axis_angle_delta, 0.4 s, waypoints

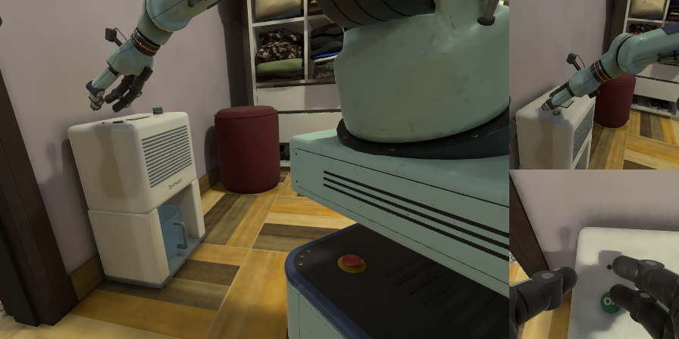R 687 452 557, 55 53 -65, 70 -72 0, 32, tips 0 -28 176, 15 27 178, -15 26 178. L 356 498 712, 88 -48 -7, -46 -87 16, 152, tips 0 92 177, 15 -91 178, -15 -91 178. Camera -120 468 579, 84 -44 -30, -48 -87 -7

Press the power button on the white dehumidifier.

right position: 0.1 0.3 -0.9; rotation: 0.74 -0.60 0.31 0.6; gripper: 3.2; thumb: 0.0 0.0 0.0; index: 0.0 0.0 0.0; middle: 0.0 0.0 0.0
left position: 0.0 0.0 0.0; rotation: -0.17 -0.65 -0.74 0.1
